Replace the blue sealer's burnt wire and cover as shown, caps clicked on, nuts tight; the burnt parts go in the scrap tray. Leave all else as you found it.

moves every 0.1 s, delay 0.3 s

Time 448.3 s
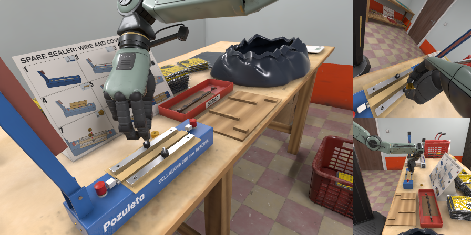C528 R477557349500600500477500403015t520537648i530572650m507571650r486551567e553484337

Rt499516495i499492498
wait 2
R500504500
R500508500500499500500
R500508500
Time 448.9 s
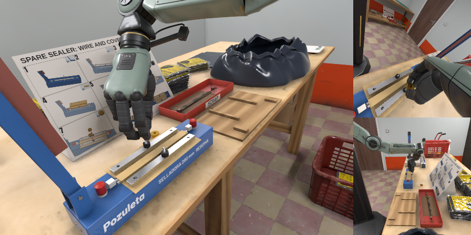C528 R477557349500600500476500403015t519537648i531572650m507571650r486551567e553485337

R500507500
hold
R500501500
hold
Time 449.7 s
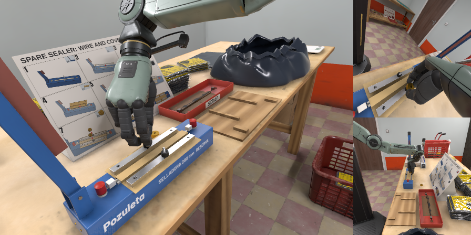C528 R478561348500600500477500403015t518538648i531572650m507571650r486551567e552483338

R500500501500531500500
R500500500501533501500t501513496
R500500500501535501500
R500500501500537501500m500493497
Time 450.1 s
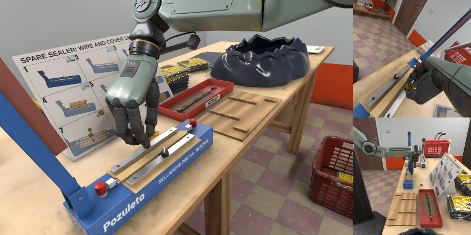C528 R478561348501600500447500415015t519538648i531572650m507572650r486551567e560493334

R501500501500536500500
R501500500500535500500
R500500500501534500500
R501500500501532500500
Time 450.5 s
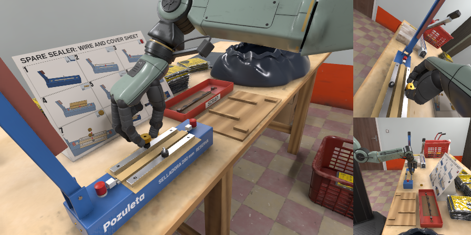C528 R478561348500600500411500455015t519538648i531572650m508572650r486551567e575506325

R501500500501531501500
R501500500500530501500
R501500500500529500500
R501500500501529499500
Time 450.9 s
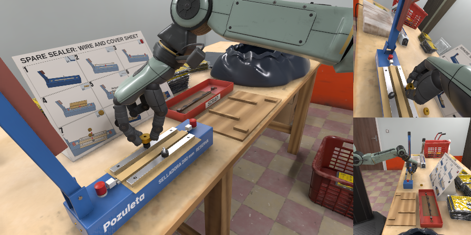C528 R478561348500600500400500504015t519538648i531572650m508572650r486551567e584512316

R501500500501530499500
R501500500500530500500
R501500500500530500500
R501500500500531500500
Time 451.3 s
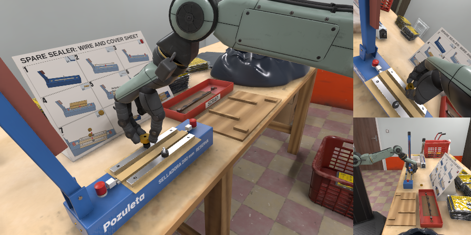C528 R478561348500600500412500547015t519538648i531572650m508572650r486551567e587514310

R501500500500531499500
R501500500500532499500
R501500500500534499500
R501500500500535499500
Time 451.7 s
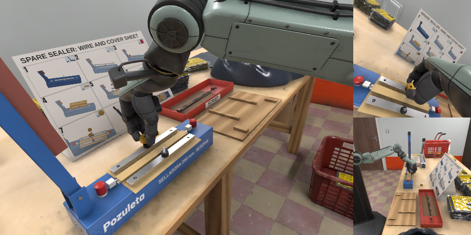C528 R478561348499600500443500582015t519538648i531572650m508572650r486551567e583513307

R501500500500534500500
R501500500500528500500
R501499500500515499500
hold
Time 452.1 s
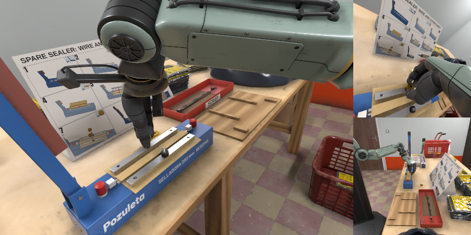C528 R477561348499600500491500600015t519537648i531572650m508571650r486551567e572508305

R501499500500500499500
hold
hold
R501500500500498500500t500509498i499495498m500496498
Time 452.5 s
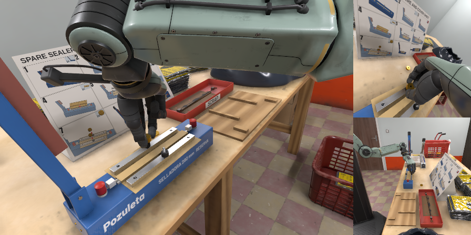C528 R477561348500600500511500599015t519537648i531572650m508571650r486551567e564503306

R501500500500495500500t500502500i500499500m500499500
R501500499499484500500t500499500i500501500m500501500
R501500499499471500500
R500500500500465501500t499499500i500501500m500501500
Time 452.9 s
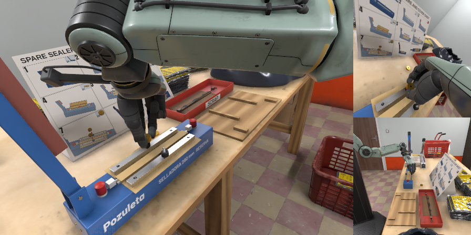C528 R478561348500600501510499600016t520537648i531572650m508571650r486551567e564503305

R500500500500464501500m500502500
R499500500500465501500t500497500i500503500m500505500
R499499500500466501500t500496499i499504499m500505499
R499499500500468501500t500497500m500503500
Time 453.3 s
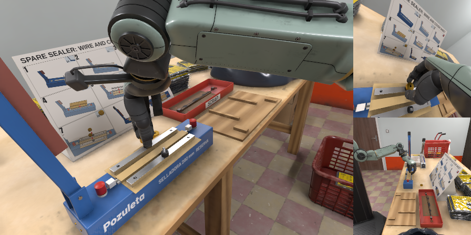C528 R478561348501600500468500595020t520535649i532574651m508573650r486551567e574509306

R500499500500469501500t500499500r500499501
R500499500499470501500t500501500i500502500m500502500r500498506
R499499501499470501500m500502500r501497508
R499499501500471501500t500501500r500498508
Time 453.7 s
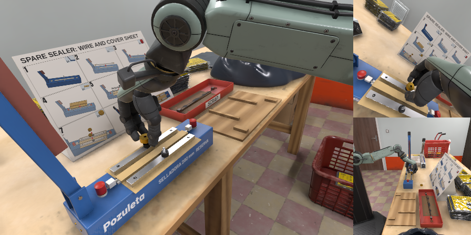C528 R478561348501600501427500568028t519531648i531578650m508578649r486551567e584513307

R500499501500471501500r500500506
R500499501499470501500r500500504
R499498500499469501500
R499498500499469501500
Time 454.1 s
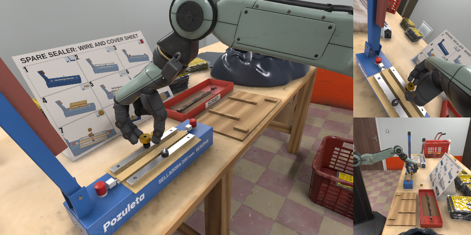C528 R478561348501600501405501530028t519532648i531580650m508579650r487548576e587514311

R499499501499469500500
R499499501500468500500
R499499501500465500500
R499499500499464500500
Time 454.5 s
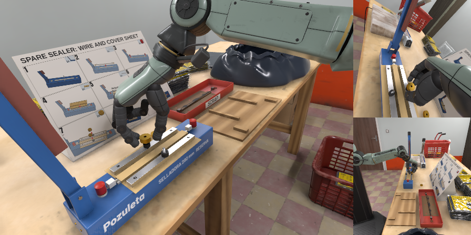C528 R478561348500600501401500484028t519533648i531580650m508579650r487548579e583511317

R499499501499465500500
R499499501499466500500
R499498500499467500500
R499498500500470500500
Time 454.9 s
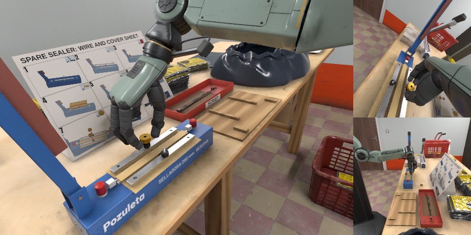C528 R478561348500600501423501436028t519533648i531580650m508579650r487548579e573504326

R500499500500474500500
R500499500500478499500
R500499500500487499500
hold
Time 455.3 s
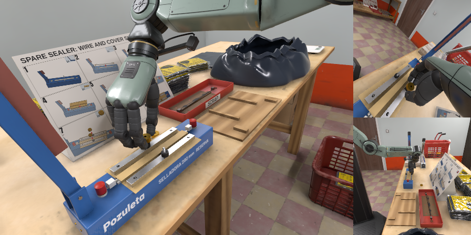C528 R477561349499600501462500408028t519533648i531580650m508579650r487548579e559492334

hold
R501499500500500500500
hold
Ri500499500m501499500
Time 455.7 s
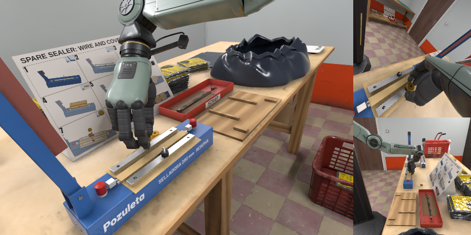C528 R477561348500600500477500403028t519533648i531580650m508579650r487548579e551483338

R500500500500501500500t500504500i500496500m501496500
R500500500500502500500
R500500500500503500500i500495500m500495500
Rt500498500i500495500m500495500
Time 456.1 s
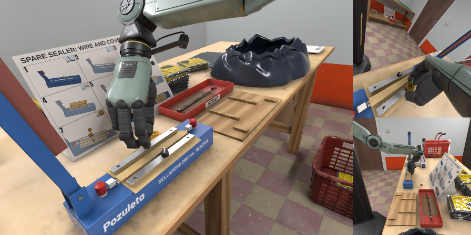C528 R477561348500600500477500403027t519533648i531579650m508579650r487548579e551483338

R500500500500502500500i500495500m500495500
R500500500500504500500t500501500i499500500m499500500
R500500501500513500500t501507499i499498499m499498499r500500499
R501500501500522500500t501513497i499495498m499496497r500500497
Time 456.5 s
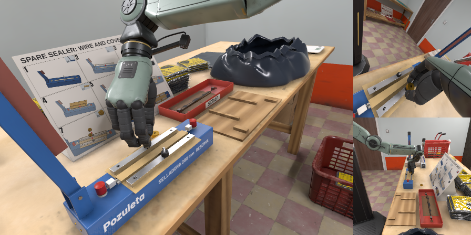C528 R477561348500600500474500403021t519534648i531574650m509574650r487548579e552484337

R501500500500527501500t501515496i499493497m500493497r500500496
R501500500500531501500i499493498
R501500500500534500500t502513497i499492498r500500497
R501500499500536500500m500492497r500500497
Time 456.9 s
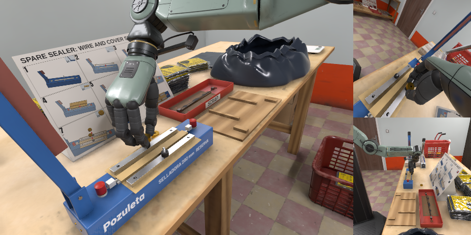C528 R477561349500600500452500413018t519537648i531574650m508573649r487548577e559491335

R501500499500536501500r500500497
R501500499500535501500r500501497
R501500499500534500500t503513496r500501497
R500500499501532500500
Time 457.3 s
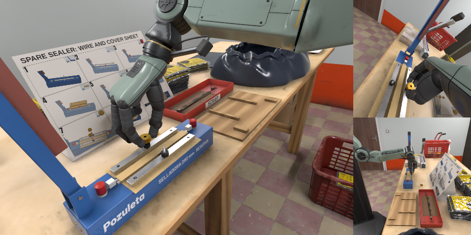C528 R477561349500600500414500449017t518537648i531573650m508573650r487548573e573504326

R500500499501531500500r500501497
R500500499501530500500
R500500499501529500500
R500500499501529500500m499493497r500502499
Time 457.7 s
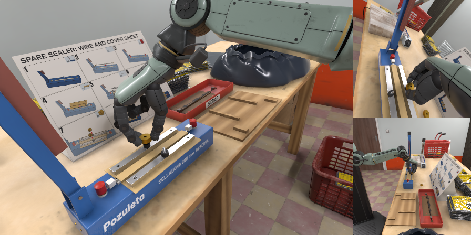C528 R478561349500600500400500497017t519537648i531573650m509573650r487549570e583511317

R500500499501529500500
R500500499501529500500
R500500499500530500500
R500500499500531500500
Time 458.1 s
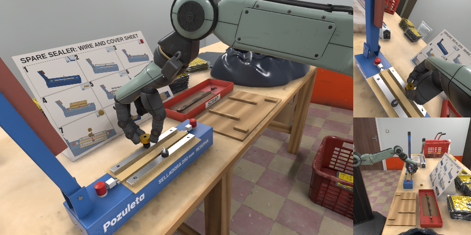C528 R478561349500600500409500541017t519537648i531573650m508572649r487551567e587514311

R500500499501531499500
R499500499501532499500
R499500499500534499500
R499500499500535499500
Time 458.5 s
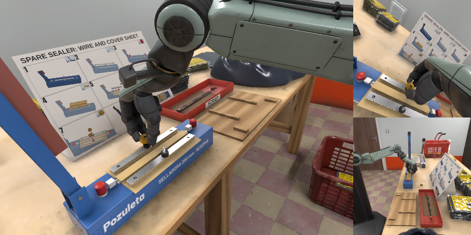C528 R478561348499600499437500578017t519537648i531573650m508572649r487552567e585513307

R499500499500536498500
R499500500500534498500
R499500500501522499500
R500500499501509499500t504514497m500494498
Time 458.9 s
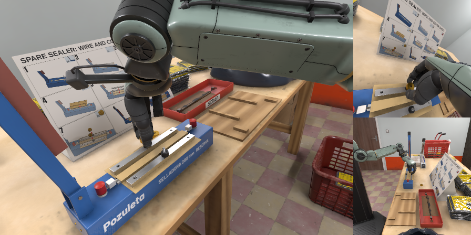C528 R478561348499600500484500599017t519537648i531573650m508572649r487552567e574509306

hold
hold
R499500500
hold
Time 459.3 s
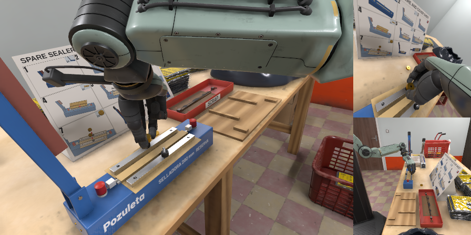C528 R478561348499600501511499599017t519537648i531573650m508572649r487552567e564503305

Rt502509498i499496499m500496499
R500500500500498500500t500501500i500499500m500499500
R500500500500492500500t500499500i500501500m500501500
R499501500499480500500
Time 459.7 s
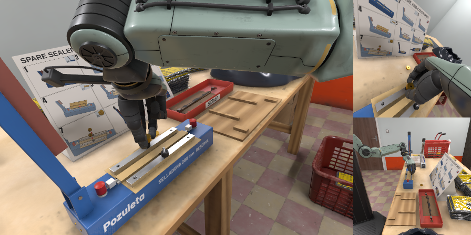C528 R478561348500600501511500599017t519537648i531573650m508572650r487552567e564503305

R500501500500470500500t500499500i500501500m500501500
R501500500500466500500i500501500m500501500
R501500500500465500500t500496500i500504500m500504500
R501500500500466501500t500497500
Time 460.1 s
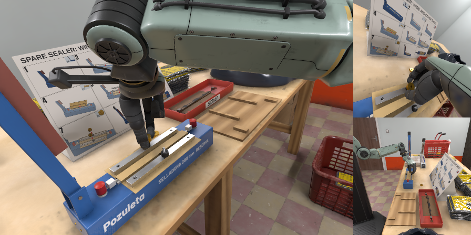C528 R477561348500600500490500599020t519535649i531574650m508574650r487552567e568506305

R500500500500468501500t500499500m500503500
R500500501500469501500i500502500m500503500r500498505
R501500501499470500500m500502500r500498506
R501500500499471500500r500499506
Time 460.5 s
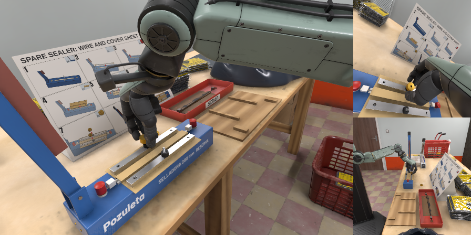C528 R478561348500600500441500581027t519532649i531578650m508578650r487552567e581512306

R500500500500471501500r500499507
R500501500499471501500r500499506
R500501501499472500500
R501500501499472500500r500499502
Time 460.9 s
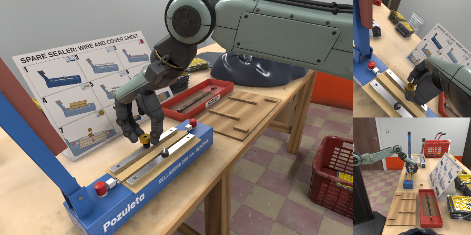C528 R478561348501600501411500546028t519533649i531579650m508580650r487550574e586514309

R501500500499471500500
R500500500499470500500
R500500500499469500500
R500500501500467499500
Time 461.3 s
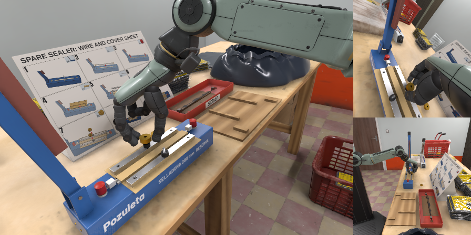C528 R478561348500600501400500504028t519533649i531580650m508580650r487548579e586513314

R500500501500465499500
R500500500499464499500
R500500500499465499500
R500499500499466499500
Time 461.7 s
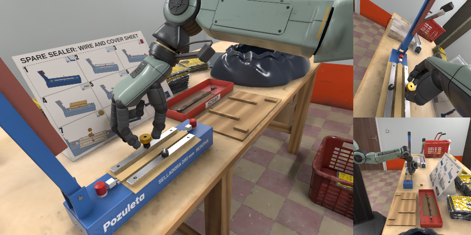C528 R477561349500600501410500457028t519533649i531580650m508580650r487548580e579508321

R500499500499468499500
R500499500499472499500
R500499500500475499500
R501499500500479500500
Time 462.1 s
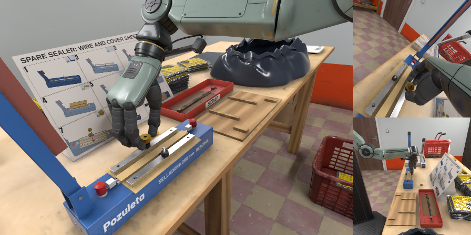C528 R477561349499600500444500417028t519533649i531580650m508580650r487548580e565498331

R501499499500488500500
hold
hold
hold
